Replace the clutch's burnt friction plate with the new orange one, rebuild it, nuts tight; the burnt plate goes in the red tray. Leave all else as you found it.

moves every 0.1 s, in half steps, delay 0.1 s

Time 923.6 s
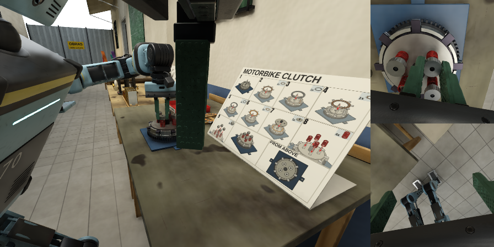C521 R500513266500600501486501401110e465494206 L481552402500600500405500470022e434512462

L498500500500388500500
L498500500500388500500
L498500500500386502500e498488498
L498500500500386502500
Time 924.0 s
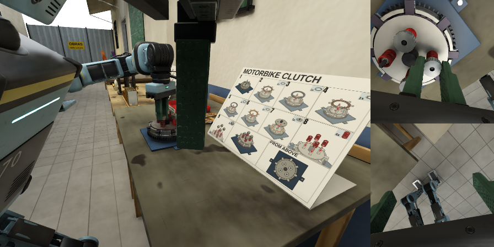C521 R501513266500600501486501401110e465494206 L481552402500600500458500409022e433510463

L498500500500388502500
L498500500502388502500
L498500500502388502500e500488498
L498500500502386500500
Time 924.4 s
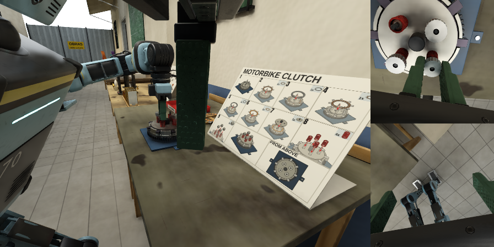C521 R501513266500600501486501401110e465494206 L481552402500600500539500408022e433508463

L498500500502386500500
L498500500500388500500
L498500498500388502500e498484498
L498500498500394502500
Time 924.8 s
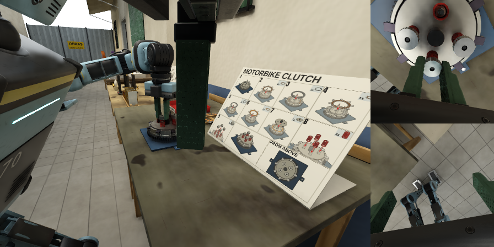C521 R501513266500600501486501401110e465494206 L481552402500600500595500468022e432507463

L498500498500434500500
L498500500500476502500
hold
hold
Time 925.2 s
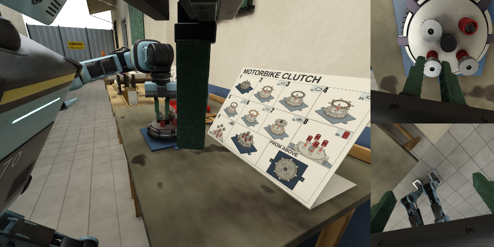C521 R501513266500600501486501401110e465494206 L481552402500600500598500518022e432505463

L500500498500502500510
hold
hold
L500500500500500502500
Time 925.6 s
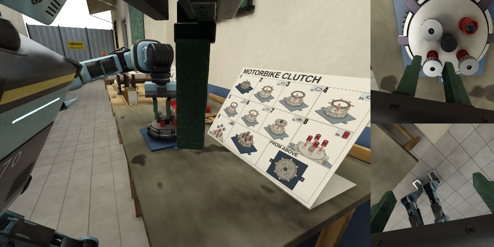C521 R500513266500600501486501401110e465494206 L481552402501600500598499517032e432505462

L500500500500508502500
L500500500500546500500
L500498502500588500500
L500500502500608500500e502506500
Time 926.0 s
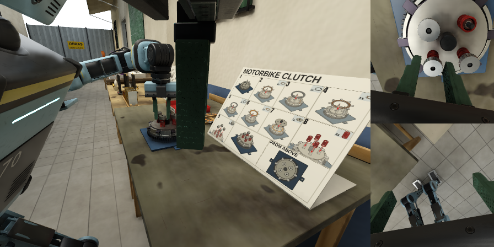C521 R500513266500600501486501401110e465494206 L481552402500600500600500503032e432505462

L500500500498612500500
L500500498498612500500
L500500500500612500500
L500500500500614500500e500506502
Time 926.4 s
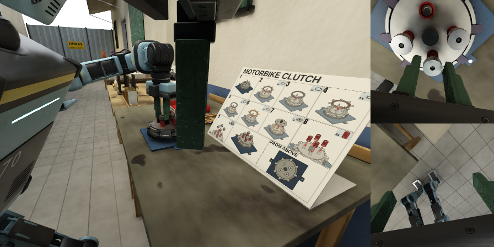C521 R500513266500600501486501401110e465494206 L481552402500600500571500430032e432507462

L500500500500612500500
L500500500498612500500
L500500500498614500500e502510500
L500500502500612500500
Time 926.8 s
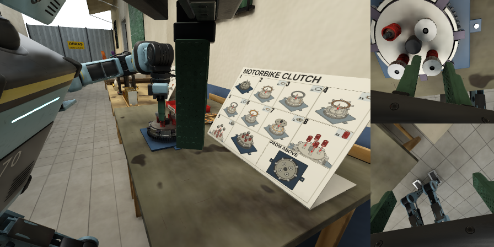C521 R500513266500600501486501401110e465494206 L481552402500600500495500400032e433509462

L500500500500612500500e502504502
L500502498500612500500
L500500500500612500500
L500500500500614500500e504506498
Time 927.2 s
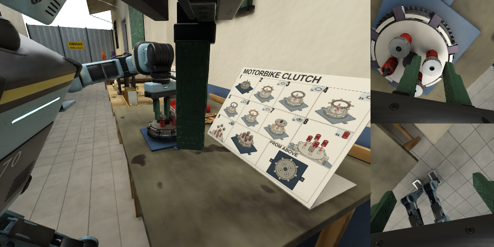C521 R500513266500600501486501401110e465494206 L481552402500600500423500436032e433511462

L500500500498612500500
L500500500498612500500
L500500500500612500500e504506498
L500500500500614500500
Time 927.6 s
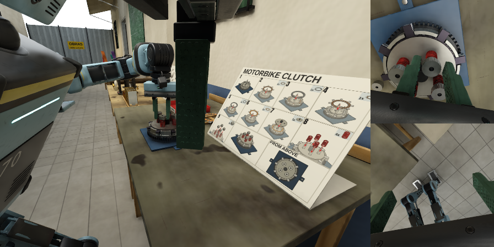C521 R500513266500600501486501401110e465494206 L481552402500600500401500515032e434513462

L500500500500612500500
L500500500498612500500e500504500
L500500500498612500500
L500500502500612500500
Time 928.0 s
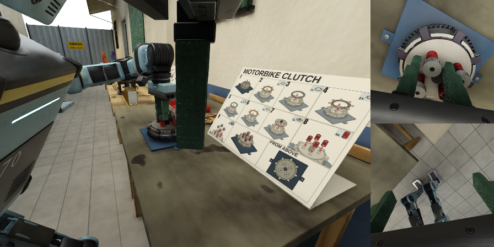C521 R500513266500600501486501401110e465494206 L481552402500600500445500584032e434514462

L500502500500612500500
L500500500498612500500e500502500
L500500500498604500500
L500498500500566500500
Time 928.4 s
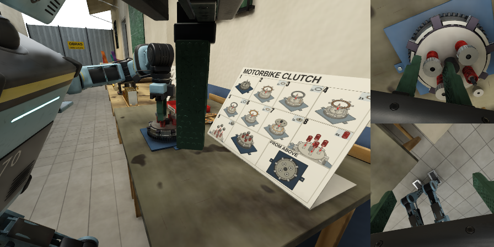C521 R501513266500600501486501401110e465494206 L481552402500600500526500597032e435516462

L500500500500524500500
L500500500500504500500
L500500500500500500478
hold
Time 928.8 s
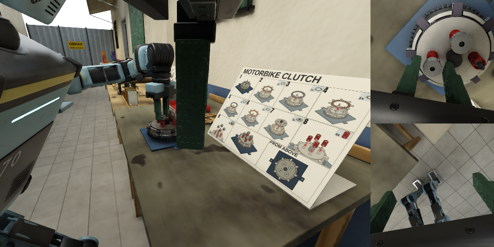C521 R500513266500600501486501401110e465494206 L481552402500600500553500585032e435516462

hold
hold
L500500500500492500500
L500500500500454500500
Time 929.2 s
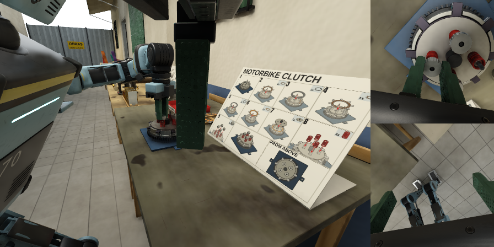C521 R500513266500600501486501401110e465494206 L481552403500600500553500585022e435516462

L500500500500412500500
L500500500500392500500e498490500
L500500500502388500500
L500500500502386500500
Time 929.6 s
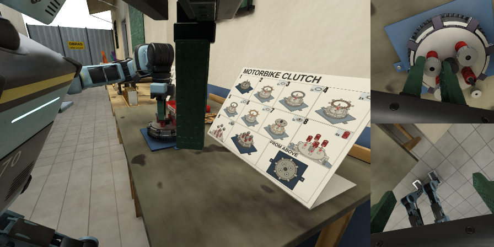C521 R500513266500600501486501401110e465494206 L481551402500600500502500600022e435515462

L500500500502388500500e498488500
L500500500502388500500
L500500500502386500500
L500500500502386500500
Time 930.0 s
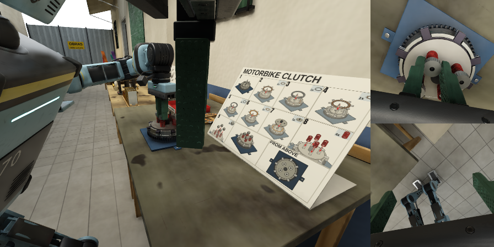C521 R500513266501600501486501401110e465493206 L481551402500600499427501568022e434514462

L500500500502388502500e500490500
L500500500502388502500
L498500500502386502500
L498500500502388502500e500488500
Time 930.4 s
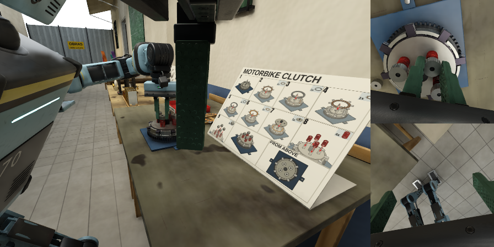C521 R500513266500600501486501401110e465494206 L481551402500600500400500491022e434512462

L498500500502388502500
L498500500500388502500
L498500500500386500500e498490498
R500500500 L498500500500388500500
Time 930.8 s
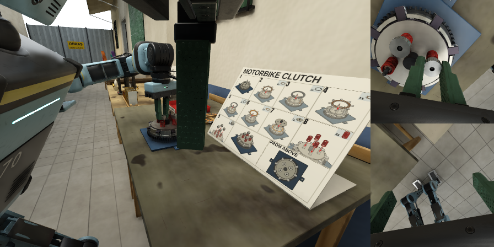C521 R501513266500600501486501401110e465494206 L481551402500600500440500420022e433511462

L498500500500388500500
L498500500500388502500e496488500
L498500500502388502500
L498500500502386502500
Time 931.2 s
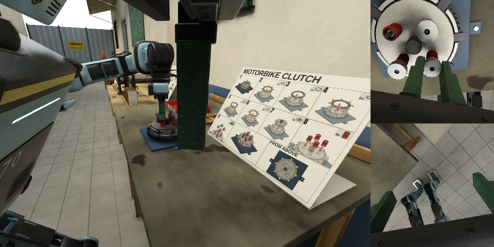C521 R501513266500600501486501401110e465494206 L481551402500600500519500402022e433508463

L498500500500388500500
L498500498500388500500e498486498
L498500498502386502500
L498500498502388502500
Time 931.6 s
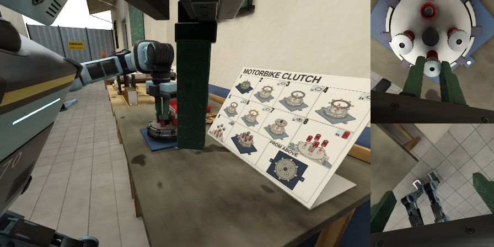C521 R501513266500600501486501401110e465494206 L481551403500600500586500449022e432506463

L498500498500396500500
L498500498500434500500
L498500498500476500500
hold
